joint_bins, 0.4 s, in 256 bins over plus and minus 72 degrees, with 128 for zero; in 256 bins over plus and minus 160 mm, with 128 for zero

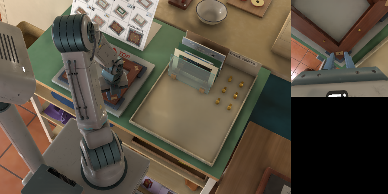R joints -53 27 -30 138 35 22 -51, 356 147 61, 0 -1 -100, 70 -72 0, 30. Torso joints 581. Base. Camera -280 -302 1319, 47 23 -85, 49 -87 4

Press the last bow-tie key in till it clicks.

128 128 128 128 128 128 128 0 128 128 128 128
